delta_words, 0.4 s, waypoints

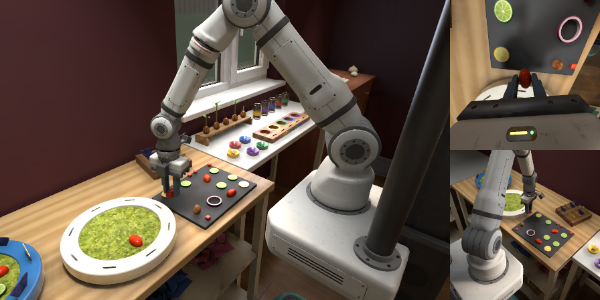R -153 528 744, 1 100 0, 90 -1 -43, 27. Base. Camera 1406, 1 45 89, 100 -3 0

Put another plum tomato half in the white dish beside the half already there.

R left 62 up 2 near 70 cw 11 close 1 B500500500
